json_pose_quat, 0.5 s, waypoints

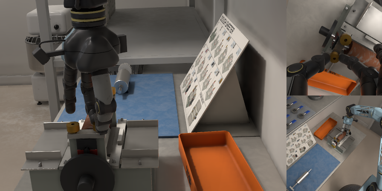R 713 -386 197, 1 1 -100, -50 87 0, 17, tips 0 -21 175, 30 95 176, 0 20 178, -30 95 176. Camera 892 -1083 503, -12 93 -35, 99 12 -4
{"arm": {"position": [0.713, -0.386, 0.197], "rotation": [0.004, -0.259, 0.966, 0.003], "gripper": 0.017, "thumb": [0.000, -0.021, 0.175], "index": [0.030, 0.095, 0.176], "middle": [0.000, 0.020, 0.178], "ring": [-0.030, 0.095, 0.176]}}

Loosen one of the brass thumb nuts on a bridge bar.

{"arm": {"position": [0.711, -0.387, 0.199], "rotation": [0.005, -0.553, 0.833, 0.001], "gripper": 0.004, "thumb": [0.000, -0.021, 0.174], "index": [0.030, 0.096, 0.176], "ring": [-0.030, 0.096, 0.176]}}
